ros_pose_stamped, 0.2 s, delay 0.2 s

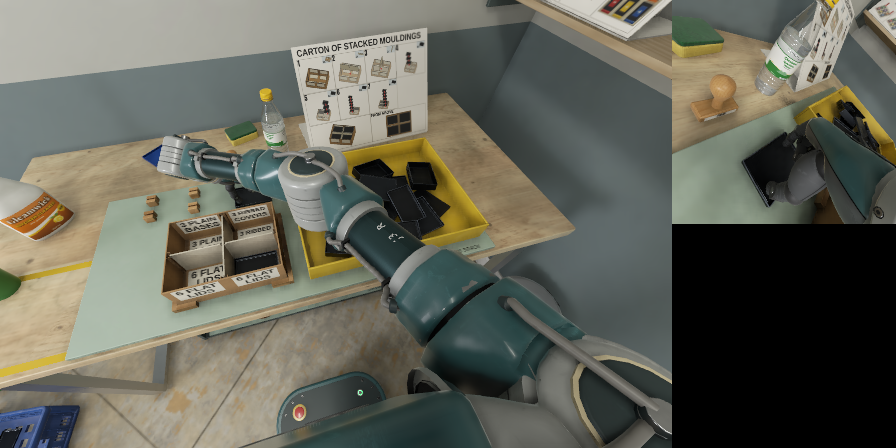R 648 85 31, 1 -2 -100, 45 -89 2, 38, tips 15 10 125, 15 83 126, 6 44 74, -10 40 66, -22 39 60. Base. Camera 124 -19 576, 54 -15 -83, -26 -97 0
pose: {position: {x: 0.6484, y: 0.0849, z: 0.0311}, orientation: {x: 0.972, y: 0.233, z: 0.000, w: 0.009}}
gripper: {position: 0.0381}
thumb: {thumb_x: 0.0151, thumb_y: 0.0103, thumb_z: 0.1245}
index: {index_x: 0.0151, index_y: 0.0832, index_z: 0.1256}
middle: {middle_x: 0.0062, middle_y: 0.0436, middle_z: 0.0745}
ring: {ring_x: -0.0099, ring_y: 0.0399, ring_z: 0.0663}
little: {little_x: -0.0216, little_y: 0.0392, little_z: 0.0598}
base: {forward: 0.0000, left: 0.0000, turn_left: 0.000}

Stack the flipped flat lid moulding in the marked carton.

pose: {position: {x: 0.6486, y: 0.0849, z: 0.0285}, orientation: {x: 0.972, y: 0.233, z: 0.001, w: 0.009}}
thumb: {thumb_x: 0.0147, thumb_y: 0.0107, thumb_z: 0.1243}
index: {index_x: 0.0146, index_y: 0.0831, index_z: 0.1254}
middle: {middle_x: 0.0062, middle_y: 0.0436, middle_z: 0.0746}
ring: {ring_x: -0.0095, ring_y: 0.0400, ring_z: 0.0660}
little: {little_x: -0.0212, little_y: 0.0398, little_z: 0.0596}
base: {forward: 0.0000, left: 0.0000, turn_left: 0.001}
